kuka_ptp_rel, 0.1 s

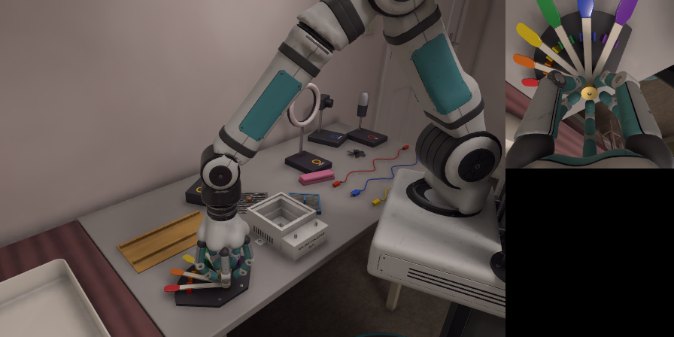R joints -34 26 117 0 36 -126, 442 261 59, -1 0 -100, -94 35 0, 34, tips 0 -25 146, 24 -8 147, 14 20 147, -15 21 147, -24 -7 147. Torso joints 608. Base. Camera 119 756 611, 41 -79 -46, -89 -46 0

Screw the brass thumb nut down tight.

PTP_REL {A1 0.01, A2 -0.05, A3 0.08, A4 0.06, A5 -0.20, A6 -11.36}
GRIP(33.6)
